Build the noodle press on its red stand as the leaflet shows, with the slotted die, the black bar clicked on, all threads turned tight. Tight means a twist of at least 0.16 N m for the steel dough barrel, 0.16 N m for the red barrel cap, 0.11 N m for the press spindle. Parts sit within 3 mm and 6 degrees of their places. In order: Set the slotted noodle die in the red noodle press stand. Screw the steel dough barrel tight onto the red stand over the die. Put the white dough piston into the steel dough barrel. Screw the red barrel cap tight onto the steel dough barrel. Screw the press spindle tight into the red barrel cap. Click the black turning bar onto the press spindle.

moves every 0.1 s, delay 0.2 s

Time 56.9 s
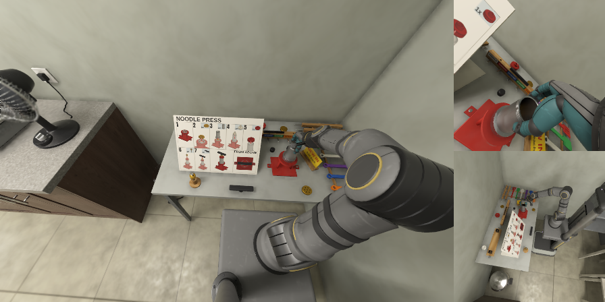C554 R576637356499600500520500598044t513511604i518567606m503567605e550545271 E503554

R500499500500525500500
R500499500499525500500
R500499500499525499500
R500499500499529499500
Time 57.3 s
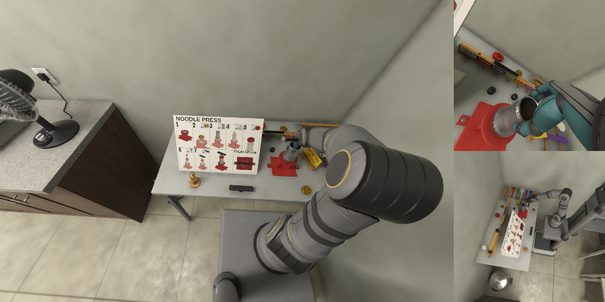C554 R575637356499600500550500586044t513511604i518567606m503568606e545544272 E503554

R501499500500541499500
R501499500500553499500
R501499500500560499500e498511535
R501499500499563499500
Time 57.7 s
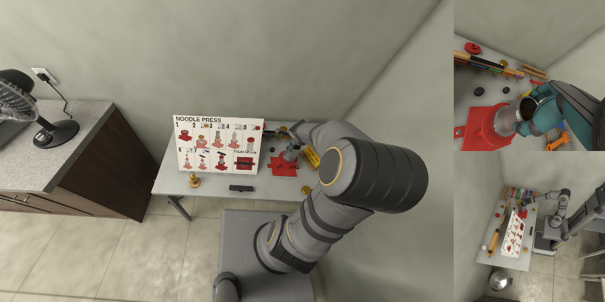C554 R576637357499600501582501557044t513511604i518567606m503567606e545546277 E503554

R501499500499563499500
R501499499499563500500
R501499499500562500500
R500499499500562500500
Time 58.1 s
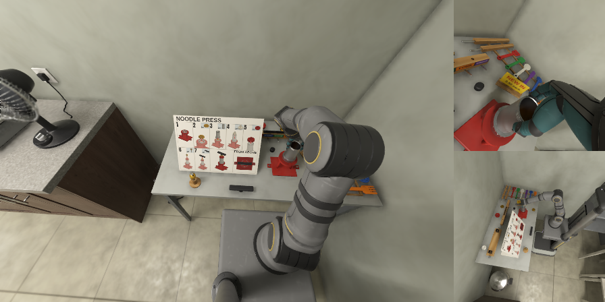C554 R576637356500600501598500480044t513510604i518567606m503567606e545552293 E503554

R500499499500562500500
R500499499499559500500
R500499499499550500500e516524520
R500499499500536500500
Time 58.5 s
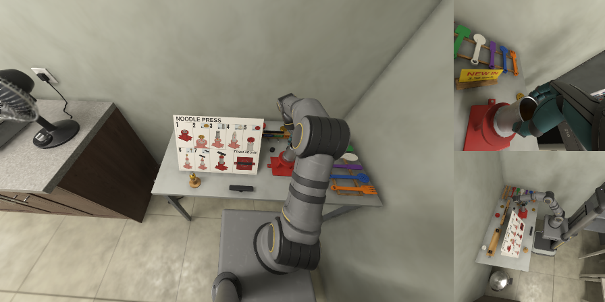C554 R576637356500600501553501415044t513510604i518567606m503567606e548563306 E503554

R500499500500520500500
Rt500521497
R500499500
hold
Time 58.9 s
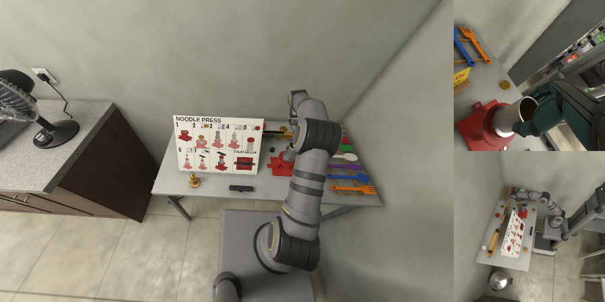C554 R576637356500600500513500401044t513510604i518567606m503567606e551568309 E503554

hold
Rt500514499i500491499m500494499
R500499500501498500500t500503500i500498500m500498500
R500499500501496500500t500499500i500501500m500501500
R500499500500492500500t500499500i500502500m500502500
R500499500500483500500t500498500i500502500m500502500
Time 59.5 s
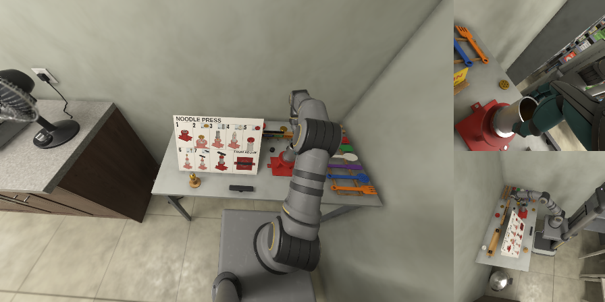C554 R576637356500600500514500401046t513509605i518567606m503568606e551567309 E503554

R500499500500472500500t499498500i500502500m500503500
R500499501500457500500t499494500i500506500m500506500
R500499501500446500500i500506500m500506500
R500500501500439500500t500497500
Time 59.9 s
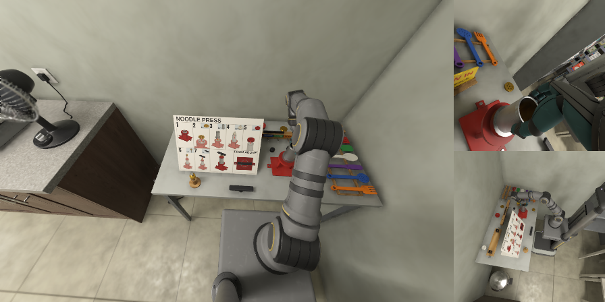C554 R576637356500600501539501408051t513507605i518570606m503570606e548563306 E503554

R500499500500437499500
R500499500500437499500
R499499500500437500500
R499500500500438500500
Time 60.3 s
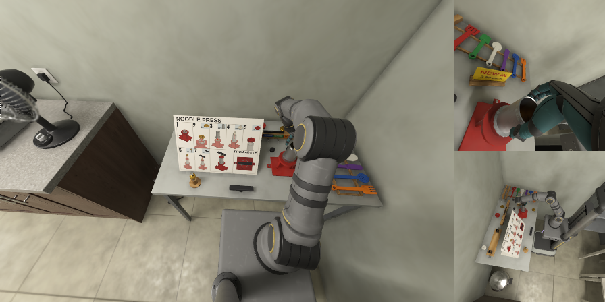C554 R576637356500600501593500462060t513503605i518575606m503575606e544552293 E503554

R499500500500438500500
R499500500500440500500
R499500500500443500500
R500500500500453500500
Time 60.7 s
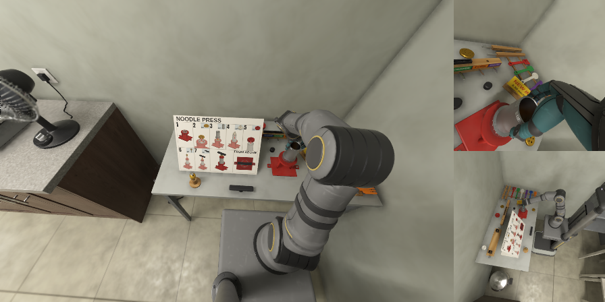C554 R576637357500600500591500541060t513503605i518575606m503576606e543546278 E503554

R500500500500465500500
R501500501500474500500
R500500501500477500500
R501500500500478500500
